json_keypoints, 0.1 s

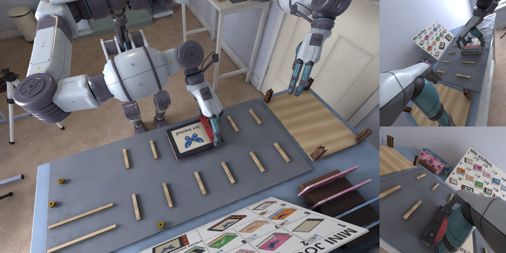R 730 139 855, 0 0 -100, 100 2 0, 80, tips 20 -4 152, 30 52 80, 6 140 153. L 733 490 941, -1 0 -100, -72 69 0, 119, tips 22 14 152, 30 -130 154, 6 -130 154. Base. Camera 1129 -100 1449, -56 23 -80, 41 91 -3
{"right": {"points": [730.3, 139.1, 974.9, 680.4, 137.5, 855.0, 780.2, 139.6, 854.9], "thumb": [20.3, -4.5, 151.9], "index": [29.8, 51.8, 79.7], "middle": [5.8, 139.5, 153.3]}, "left": {"points": [733.2, 490.0, 1061.3, 682.5, 538.2, 941.6, 782.6, 441.8, 941.0], "thumb": [21.5, 13.6, 151.9], "index": [29.9, -129.6, 153.6], "middle": [5.8, -130.1, 154.5]}, "base": [0.0, 0.0, 0.000]}

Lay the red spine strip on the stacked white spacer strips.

{"right": {"points": [730.3, 145.2, 974.9, 688.0, 142.4, 854.9, 773.0, 144.9, 855.0], "thumb": [18.4, 2.8, 151.8], "index": [29.9, 51.3, 80.2], "middle": [6.5, 121.5, 156.5]}, "left": {"points": [733.2, 489.9, 1061.3, 682.5, 538.1, 941.6, 782.6, 441.7, 941.1]}}
